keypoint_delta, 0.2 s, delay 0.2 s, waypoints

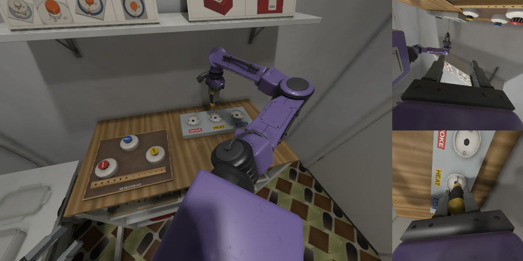R 96 436 623, 0 100 1, -58 -1 81, 30. L -344 453 10, 46 6 89, -89 0 46, 60. Base. Head -62 49. Camera 647, 0 75 66, 100 0 0

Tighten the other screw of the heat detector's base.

R500498502502500514497501483 L499499501502502500502502499 B500500500
